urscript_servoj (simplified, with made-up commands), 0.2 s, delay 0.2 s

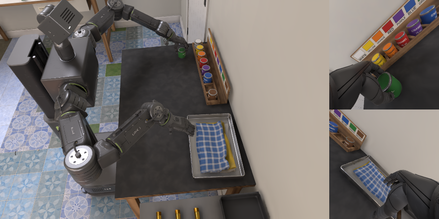R joints 122 73 -120 124 64 -60 58, 500 -291 151, 5 0 -100, 100 0 5, 72, tips 13 -3 104, 17 82 105, 3 82 105, -11 82 102, -23 82 89. L joints 97 67 -115 94 60 -37 48, 588 378 40, 9 0 -100, -100 -3 -9, 39, tips 13 -15 104, 18 -68 105, 3 -65 105, -11 -59 102, -23 -61 92. Torso joints 636. Base. Camera 431 -829 998, 1 62 -79, 100 -8 -5
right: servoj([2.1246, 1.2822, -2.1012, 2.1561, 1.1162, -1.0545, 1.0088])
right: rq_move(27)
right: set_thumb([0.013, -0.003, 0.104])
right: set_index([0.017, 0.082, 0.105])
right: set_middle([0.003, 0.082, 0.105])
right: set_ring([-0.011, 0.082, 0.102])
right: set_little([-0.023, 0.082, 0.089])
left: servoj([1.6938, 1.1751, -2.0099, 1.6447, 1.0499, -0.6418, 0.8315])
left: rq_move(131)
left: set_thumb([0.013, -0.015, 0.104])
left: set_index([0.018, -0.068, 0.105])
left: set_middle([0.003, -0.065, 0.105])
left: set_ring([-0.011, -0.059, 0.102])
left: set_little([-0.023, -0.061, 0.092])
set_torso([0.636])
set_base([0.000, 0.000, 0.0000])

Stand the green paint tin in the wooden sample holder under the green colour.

right: rq_move(25)
right: set_thumb([0.013, -0.004, 0.104])
right: set_little([-0.023, 0.083, 0.089])
left: servoj([1.7739, 1.1925, -1.9682, 1.6789, 1.1367, -0.7450, 0.7585])
left: rq_move(179)
left: set_thumb([0.015, -0.038, 0.099])
left: set_index([0.017, -0.052, 0.103])
left: set_middle([0.003, -0.058, 0.103])
set_base([0.000, 0.000, -0.0001])
